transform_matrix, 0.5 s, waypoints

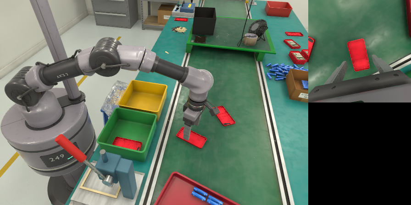R 372 523 56, -1 0 -100, 44 -90 0, 83. Camera 773 115 736, -64 36 -68, 50 87 -1
matrix: 0.899 0.438 -0.007 0.372 0.438 -0.899 -0.001 0.523 -0.007 -0.002 -1.000 0.056; gripper: 0.083

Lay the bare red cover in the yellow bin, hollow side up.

matrix: 0.899 0.438 -0.006 0.377 0.438 -0.899 0.001 0.526 -0.004 -0.004 -1.000 0.015
